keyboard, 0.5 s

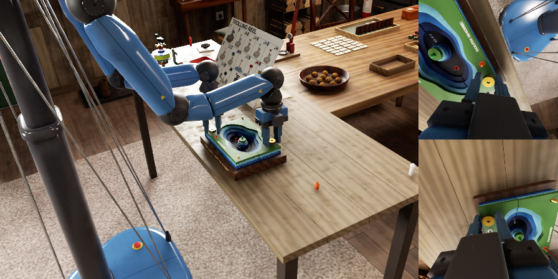R 148 752 1129, 0 100 0, -91 0 -41, 33. L -50 753 1229, 0 100 0, -98 0 22, 33. Base. Camera 830, -4 54 84, 100 8 0

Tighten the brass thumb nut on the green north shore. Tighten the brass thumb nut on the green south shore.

R> s1 q60 L> s1 q60
